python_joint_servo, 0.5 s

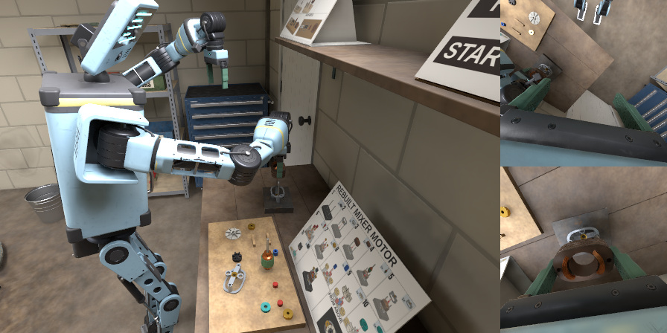R joints 78 25 -62 68 65 -100 69, 571 -209 988, 0 0 -100, 54 84 0, 88. L joints 121 7 -73 71 -74 115 -109, 432 11 1317, 0 0 -100, 0 100 0, 110. Torso joints 512. Base. Camera -54 -992 1547, 46 74 -48, 84 -54 -2
right.servo_j([1.365, 0.430, -1.074, 1.179, 1.133, -1.738, 1.196])
right.gripper.move(0.088)
left.servo_j([2.111, 0.114, -1.268, 1.233, -1.292, 2.009, -1.901])
left.gripper.move(0.110)
torso.move(0.512)
base.move(0.000, 0.000, 0.000)

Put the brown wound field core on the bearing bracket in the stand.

right.servo_j([1.349, 0.422, -1.077, 1.155, 1.131, -1.722, 1.173])
right.gripper.move(0.074)
left.servo_j([2.110, 0.115, -1.268, 1.235, -1.292, 2.008, -1.900])
